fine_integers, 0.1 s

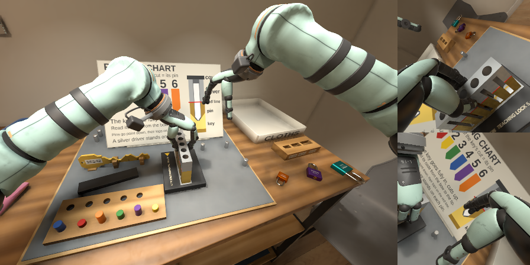R 606 -185 197, -3 6 -100, 94 33 -1, 81, tips 13 -10 103, 18 89 104, 3 90 105. L 574 -92 99, 0 -3 -100, 1 100 -3, 15, tips 12 -26 104, 18 -53 106, 5 -53 106. Base. Head -16 17. Camera 262 -29 373, 78 -26 -57, -26 -96 9
60604,-18479,19701,-17818,-25138,-492,8060,1269,-1046,10327,1781,8912,10423,341,8973,10524,57402,-9162,9927,-144,-31410,444,1462,1246,-2582,10368,1846,-5273,10593,455,-5336,10551,0,0,0,-2745,2901

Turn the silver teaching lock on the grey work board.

60460,-18394,19758,-17832,-25159,-479,8060,1258,-1031,10331,1784,8896,10429,337,8961,10529,57146,-8944,11046,-174,-31461,345,0,1719,-5725,8718,1604,-2551,9234,432,-4040,9973,11,4,0,-2743,2902
